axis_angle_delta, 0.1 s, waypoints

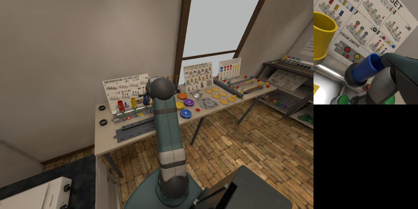R 637 -276 102, -3 2 -100, 89 -45 -4, 68, tips 15 8 124, 25 94 125, 6 87 125. Base. Head -38 41. Camera 8 119 709, 60 -47 -65, -62 -79 0

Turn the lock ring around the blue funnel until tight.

position: -1.6 -1.9 -0.1; rotation: -0.44 -0.74 -0.50 4.5; gripper: 6.2; thumb: 0.1 0.1 0.0; index: -0.1 -1.1 0.0; middle: -0.1 -0.3 -0.1
base: 0.0 0.0 0.0
head: 0.4 -0.1
